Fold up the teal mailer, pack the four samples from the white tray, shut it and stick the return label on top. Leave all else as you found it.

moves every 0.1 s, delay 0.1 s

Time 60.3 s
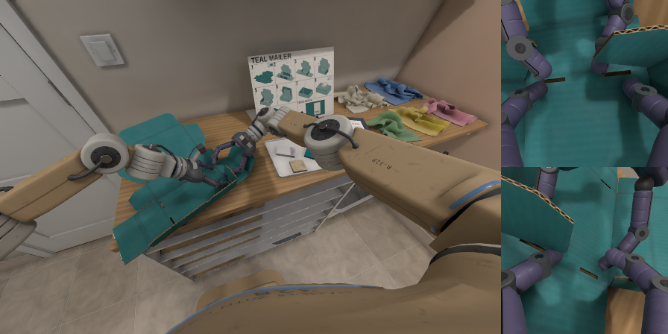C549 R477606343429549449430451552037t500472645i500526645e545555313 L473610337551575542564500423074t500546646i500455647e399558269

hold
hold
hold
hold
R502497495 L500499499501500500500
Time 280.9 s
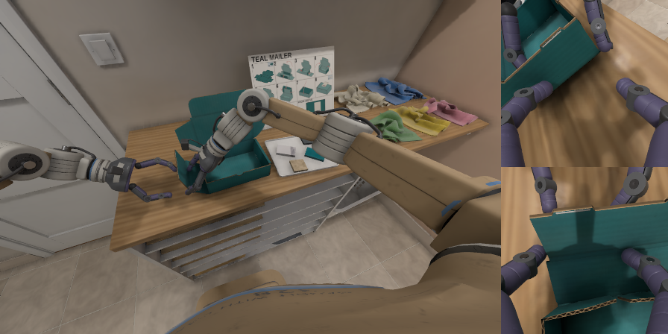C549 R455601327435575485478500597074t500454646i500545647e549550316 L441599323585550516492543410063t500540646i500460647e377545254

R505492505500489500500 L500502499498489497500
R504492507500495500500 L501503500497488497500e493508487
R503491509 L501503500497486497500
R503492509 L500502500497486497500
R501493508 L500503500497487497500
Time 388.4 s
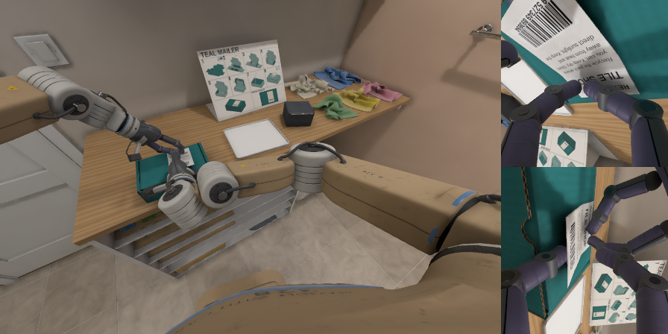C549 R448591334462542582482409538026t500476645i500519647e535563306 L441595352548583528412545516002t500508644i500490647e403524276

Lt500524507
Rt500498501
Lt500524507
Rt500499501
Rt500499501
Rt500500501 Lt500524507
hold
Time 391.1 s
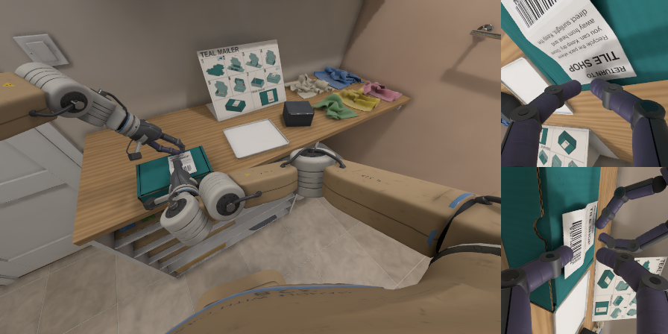C549 R452591327462542582482409538022t500481646i500519647e535566304 L442593351547584528412545515011t500517649i500490647e402523275

L508494479t500512502
L509498477t500504501
L509504481t500498500
L507508486t500494499
L505513491t500493498
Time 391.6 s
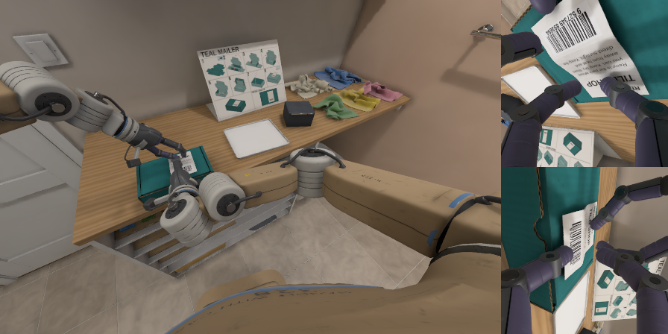C549 R452591326462542582482409538022t500481646i500519647e536566305 L446592343546584529411544514014t500520650i500490647e395522270

L503515495t500495498
L503515496t500498499
L503514496t500502501
R502498498498500499500
R502497498496500498500
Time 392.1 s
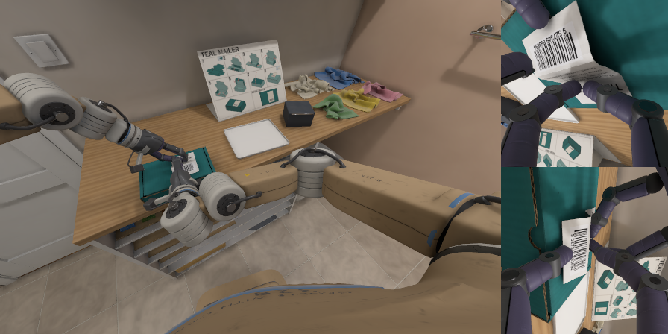C549 R452591326462543582482410539023t500480646i500519647e536567304 L446595343547583529412545514000t500506643i500489647e394524271

R502497497495500498500 L504509496t500509504
R503497496494500497500 Lt500510505i500502500
R504497494494500497500 Lt500511505i500502499
R504498494494500497500 Lt500512506
R503498496 Lt500513507i500500499
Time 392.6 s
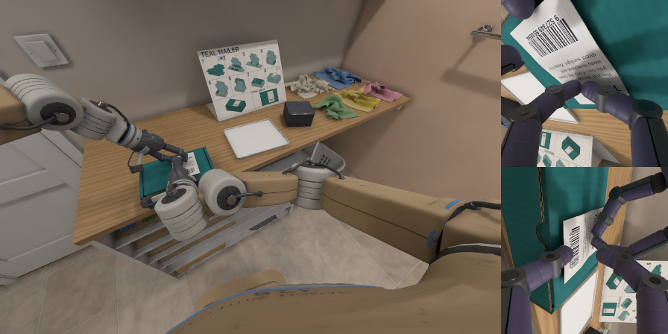C549 R453590324464554577477416548021t500481646i500519647e536574299 L446596342547584528412545514000t500504642i500490647e394524271

R502498497t500499500 Lt500515507
Lt500517507
Lt500518507i500501500
Lt500519507
R501499500 Lt500520507
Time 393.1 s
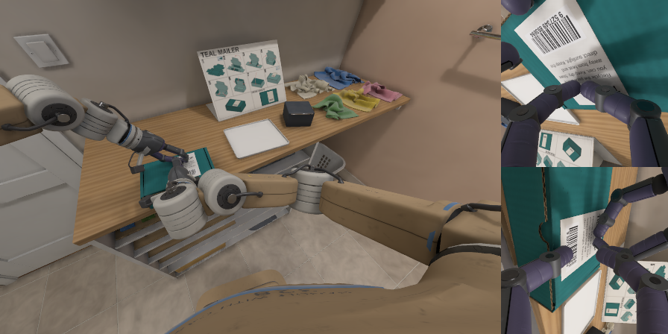C549 R453590324465554576477416549022t500480646i500519647e536575299 L446596342547583528412545515000t500504643i500489647e394524271

Lt500521508
Lt500521508
Lt500522508
Re502497504 Lt500523508
Re503495506
Re503493507 Lt500524508
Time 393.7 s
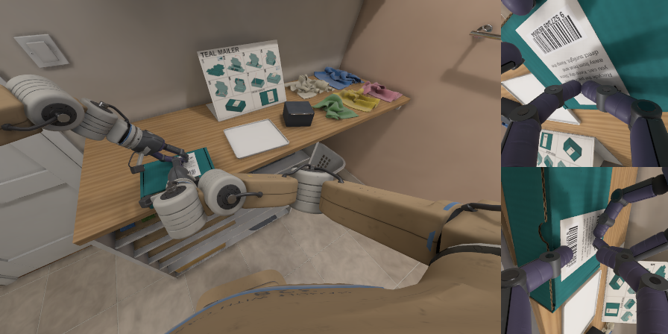C549 R453590324465554576477416549022t500480646i500519647e536573300 L446596343548583528412545515000t500505643i500490647e394524271

Lt500525508
Re499493505
Re498491505 Lt500526508
Re496491504
Re495492502 Lt500526508
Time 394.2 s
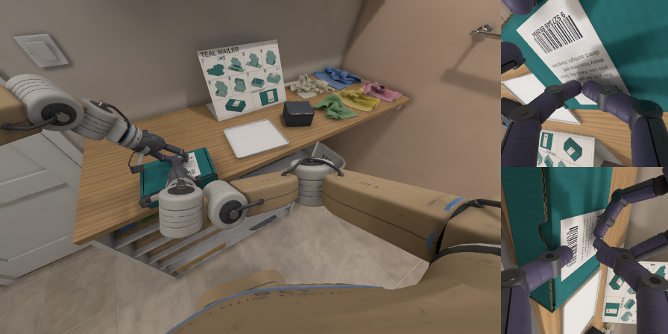C549 R453590324465554576476416549022t500480646i500519647e536570303 L446596343548583528412545515000t500506643i500490646e394524271

R504502495498500500500 L502505499499500501500t500527508
R509504488496500499500 L504498500499501501500
R511511486496499498500 L505492501499502501500t500527508
R508518492498498499500 L504487504500502501500
R502519500499498500500 L501489507t500517504
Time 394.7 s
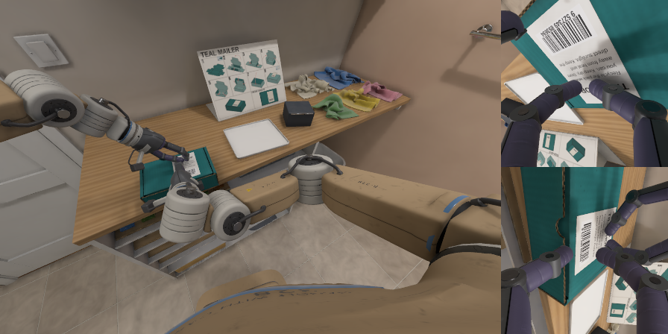C549 R456595320464558573474419552022t500480646i500519647e537571302 L448592343548584527412545517016t500522650i500490646e396522272

R498511507 L497491511t500508502
R496503512 L494492513t500500501
R495500513 L494492514t500490498
R495499513 L496494511t500483496
R494499513 L499496505t500484495
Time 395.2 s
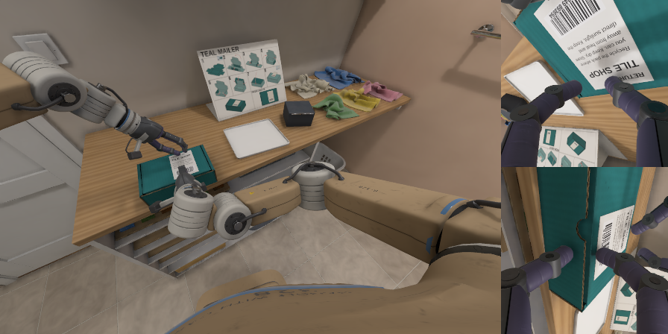C549 R454598325464559572474419553022t500480646i500519647e538574300 L446589349548584526412545517017t500524650i500490646e403520274

R494498514
R494498514
R500496507500499500500
R508490494500498500500
R517479490499495499500
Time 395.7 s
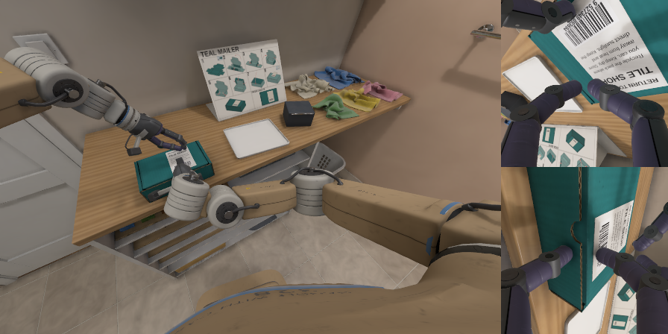C549 R452598330464559572473420553023t500480646i500519647e539576299 L445589350548584527412545517004t500511646i500490646e403520275

R521468496498492499500
R528464506497489498500
R536468513497487498500
R544471518498485498500e512535469
R547473520499485498500e497527465
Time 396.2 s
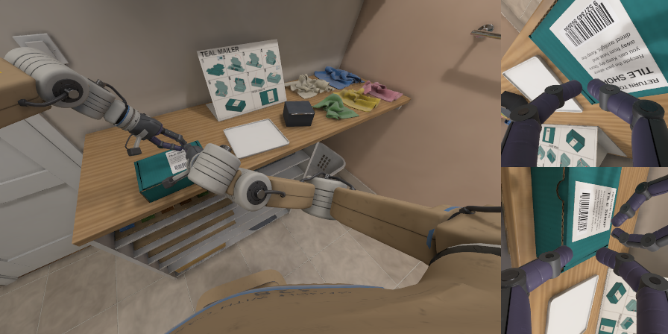C549 R465583331452564561461423551022t500480646i500519647e547587292 L445589350548584527412545517004t500511646i500490646e403520275

R547474520499486497500e484513472
R547476520499486497500e482498490
R537481515499489498500e489491505
R519489506e496493509
R505496501500499499500e500497505
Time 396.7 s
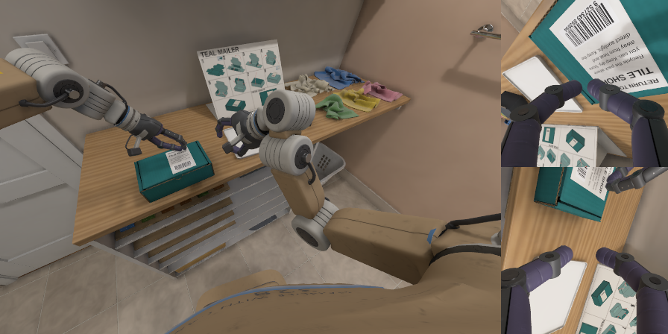C549 R486572340441566546448425542022t500480646i500519647e541589286 L445589350548584527412545517004t500511646i500490646e403520275

hold
hold
hold
hold
hold
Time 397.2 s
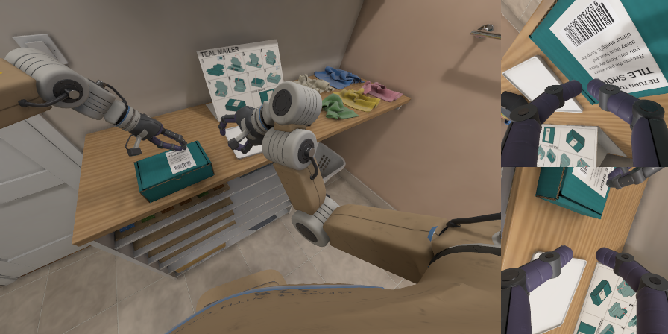C549 R486572340442567546448426541022t500480646i500519647e541589287 L445589350548584527412545517004t500511646i500490646e403520275

L502499499
hold
hold
hold
L498506492500495500500
L496512487500491500500
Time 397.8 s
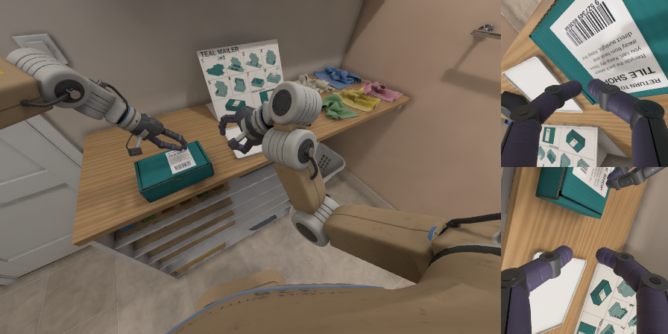C549 R486572340442567546448426542022t500480646i500519647e541589287 L445590349547584528412545515004t500511646i500490646e401521274

L496514488500491500500
L498513493500495500500
L500511497
R502499499 L501511498
L502510497
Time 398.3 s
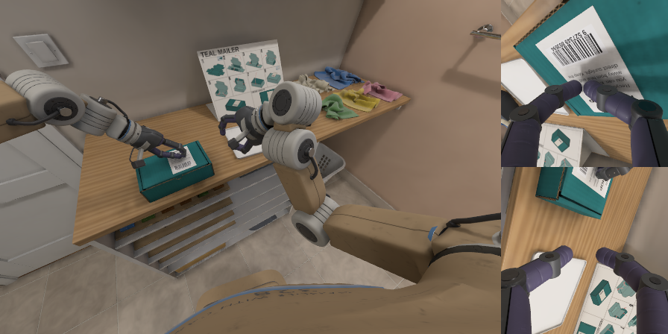C549 R487572341442567546448426541022t500480646i500519647e541589287 L443595347545584532411545507000t500505643i500490646e396525272

Lt500507503
Lt500510505
Lt500511506
Lt500513506
L503505497t500514507
L503502497t500516507
L504497496t500517507
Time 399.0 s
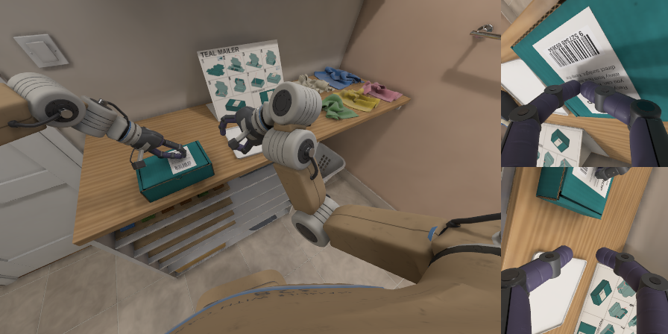C549 R487572341442567546448426542022t500480646i500519647e541589287 L443595347545583532411545507000t500505643i500489647e396525272

L507493491t500517506
L509491484t500515505
L511495478e491495493
L511500478t500505501e492498494
L509506484t500502500e497503498
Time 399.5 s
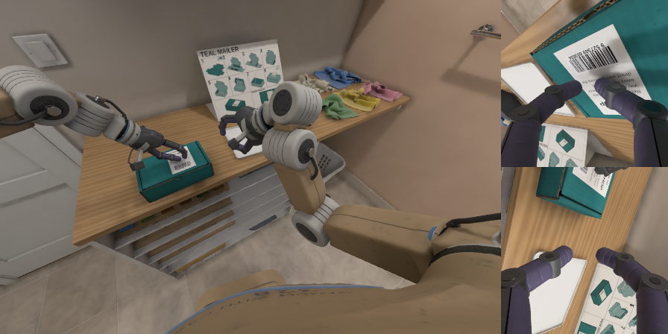C549 R487572340442567546448426542022t500480646i500519647e541589287 L447592341544584532411545507013t500519649i500490646e392522268

L505511491t500500499
L503514496t500499500
L503516496
Lt500504503
L503511497
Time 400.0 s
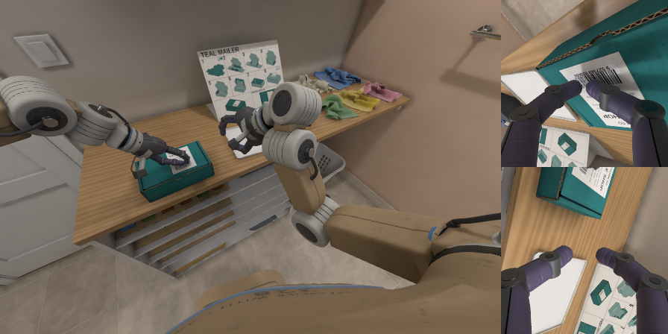C549 R487572341442567546448426541022t500480646i500519647e541589287 L448595339544583533411545507000t500506644i500490646e391524268

L504509497t500510505
Lt500512506
Lt500514506
Lt500515506
L504504497t500516506
L504499497t500517507
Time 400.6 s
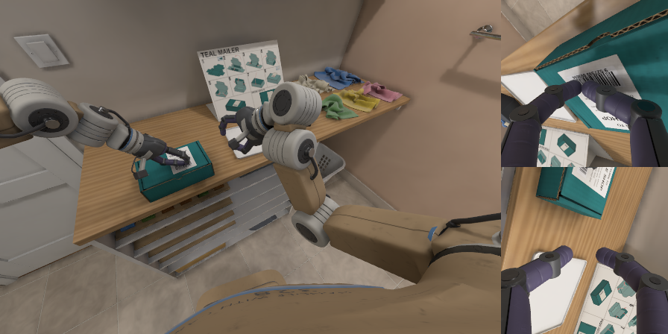C549 R487572341442567546448426542022t500480646i500519647e541589287 L448595339545583532411545507000t500507644i500490646e391524269

L503493497t500517506
L501487497t500515505
L495481495
L492478493t500505501
L494485494t500492497
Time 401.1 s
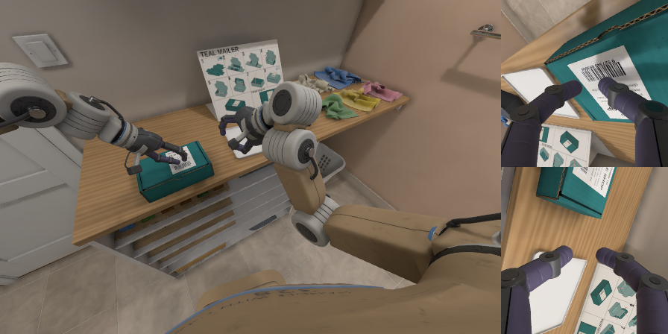C549 R487572340442567546448426542022t500480646i500519647e541589287 L447588337544584532411545507017t500523650i500490646e389520266

Lt500488496
L501498499
hold
hold
Lt500499500
Rt500488500i500512500 L495494494t500512500i500488500
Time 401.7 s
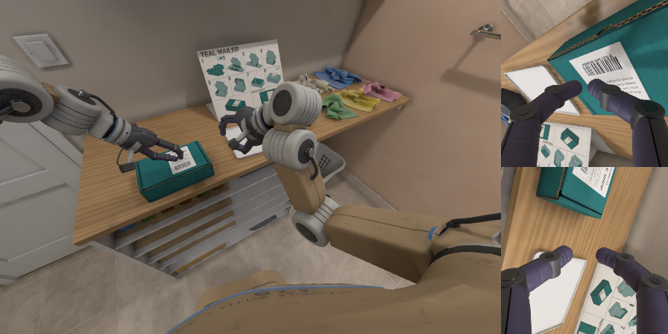C549 R487572340442567546448426542022t500480646i500519647e541589287 L446586336545584531411545507005t500511646i500490646e389519266

Rt500476500i500524500 L486486486t500524500i500476500
L479480480t500530500i500469500
L476480477500499500500
L475483476e482490476
L474486477
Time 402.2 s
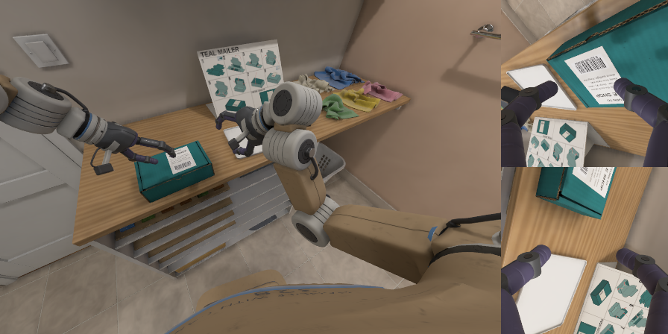C549 R487572340442567546448426541068t500457646i500542647e541589287 L437579329544584532411545507065t500542646i500460647e380515255

L472488477
L472490476
L472490476
L472490476
L472490477
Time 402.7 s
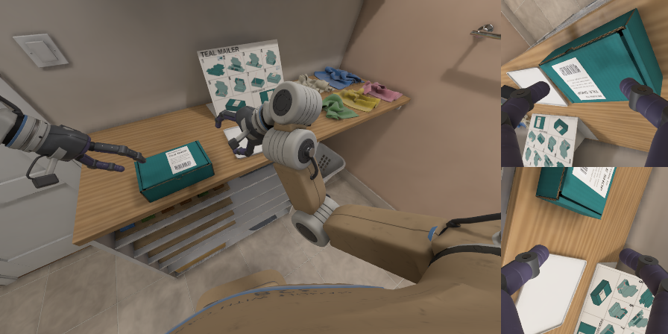C549 R487572341442567546448426541070t500457646i500543647e541589287 L420573316544584532411545506069t500543646i500457646e370514241

L473490477
L479492481
L490496490
hold
hold
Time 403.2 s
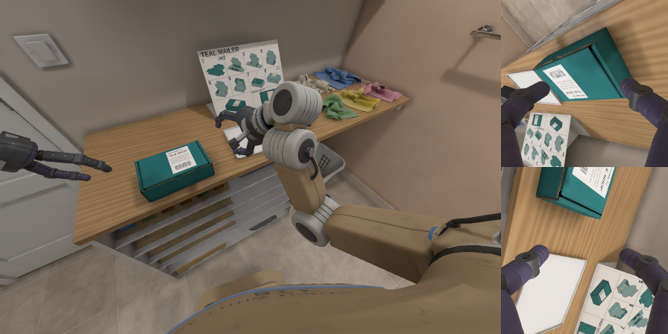C549 R487572341442567546448426541070t500457646i500543647e542589288 L411571309544584532411545507069t500543646i500457646e367515233

hold
hold
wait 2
L502497500
hold
L501498499
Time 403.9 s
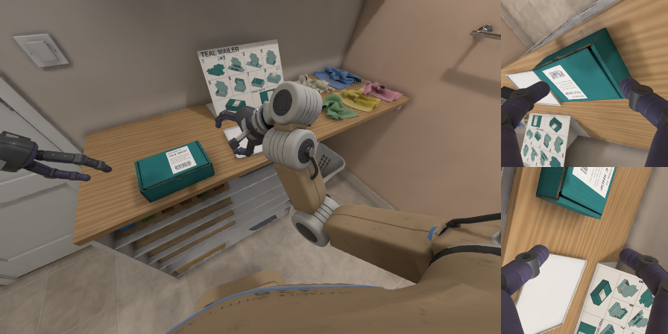C549 R487572341442567546448426542070t500457646i500543647e541589287 L411571309544584532411545506069t500543646i500457646e367515233

hold
hold
hold
hold
hold
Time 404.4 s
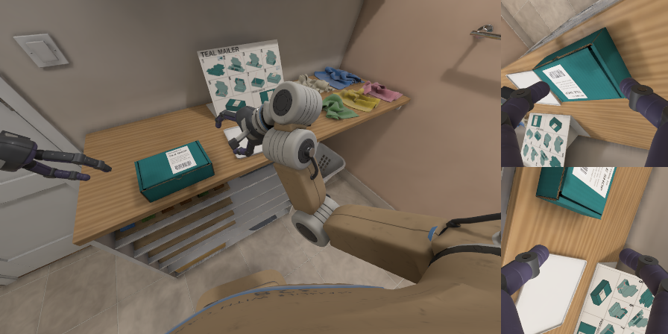C549 R487572341442567546448426542070t500457646i500543647e541589287 L411571309544584532411545506069t500543646i500457646e367515233

hold
hold
hold
hold
hold
